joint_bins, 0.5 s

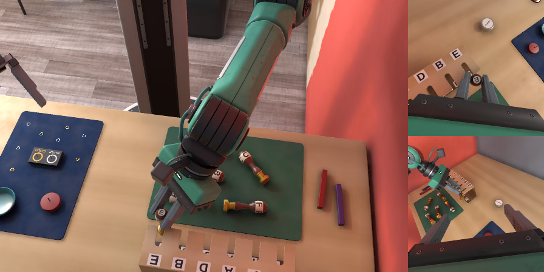R joints -32 14 14 134 -123 59 -44, 385 -252 260, 66 52 -54, 61 -79 -1, 110. L joints 8 3 -30 94 -155 71 -33, 516 -31 115, 25 -49 -84, -89 -46 0, 23. Torso joints 880. Base. Camera 815 -7 796, -55 9 -83, 16 99 0

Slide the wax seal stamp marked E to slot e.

128 128 128 128 128 128 128 255 133 126 128 122 129 128 128 28 128 128 128 128
